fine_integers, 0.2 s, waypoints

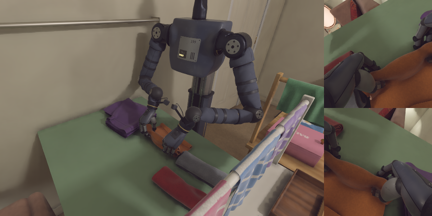R 390 -14 832, -7 26 -96, 98 -16 -11, 19, tips 15 30 124, 21 65 125, 4 65 125, -12 62 122, -28 63 109. L 413 124 833, -15 -22 -96, -98 16 11, 15, tips 15 -28 126, 21 -58 127, 4 -59 126, -13 -58 122, -28 -59 110. Base. Camera 909 486 1441, -66 -54 -53, -65 76 3
38970,-1408,83244,-22168,-18568,-1647,1943,1541,3049,12386,2096,6477,12493,402,6507,12524,-1246,6171,12172,-2799,6298,10921,41274,12407,83285,18773,-21866,1008,1541,1513,-2789,12558,2112,-5773,12683,410,-5885,12625,-1288,-5758,12216,-2803,-5880,10964,0,0,0

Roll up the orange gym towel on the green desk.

38998,-1479,83472,-22196,-18615,-1743,374,1549,3650,12184,2104,6131,12408,403,6373,12465,-1245,5994,12171,-2703,6212,10921,41288,12404,83479,18768,-21888,1135,14,1497,-3228,12428,2098,-5527,12476,410,-5187,12517,-1288,-5106,12116,-2753,-5282,10964,-3,1,3
